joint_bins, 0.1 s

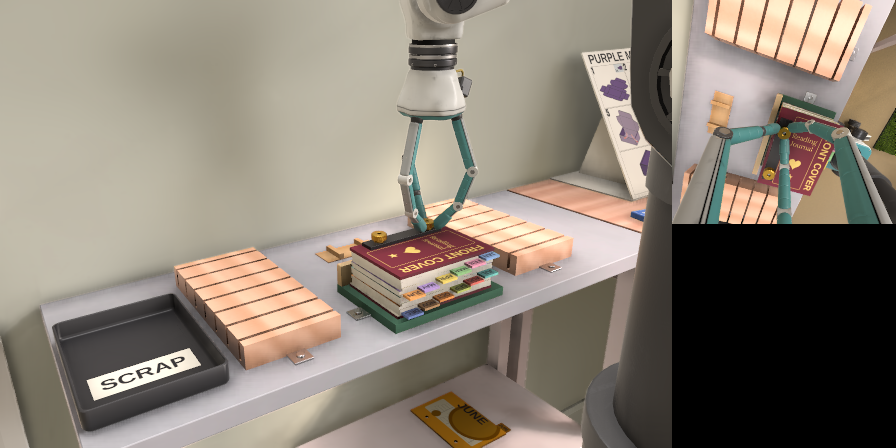R joints 62 50 -96 108 63 -70 -106, 492 -229 865, 0 0 -100, -98 18 0, 14, tips 0 -13 199, 12 6 199, -11 7 199. Torso joints 532. Base. Camera -93 255 1144, 81 -47 -35, -51 -86 -2

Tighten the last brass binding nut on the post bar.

125 128 132 128 127 126 167 0 128 128 128 128 128 128 128 128 128 128 128 128 128
